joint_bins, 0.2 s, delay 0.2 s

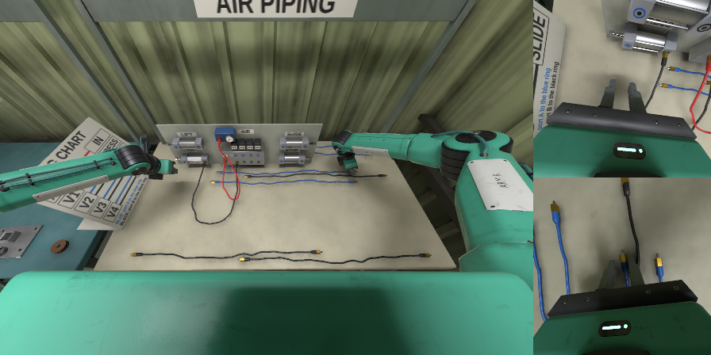R joints 80 35 -116 66 -111 76 -47, 681 -415 17, 0 -50 -87, -100 -1 0, 24. L joints 74 71 -98 112 50 -51 56, 588 395 120, 50 0 -87, -1 -100 0, 24. Torso joints 768. Base. Head 0 53. Camera 130 1 690, 60 0 -80, 0 -100 0

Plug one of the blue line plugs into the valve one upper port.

128 128 128 128 128 128 128 0 128 128 128 128 128 128 128 55 128 128 128 128 128 128
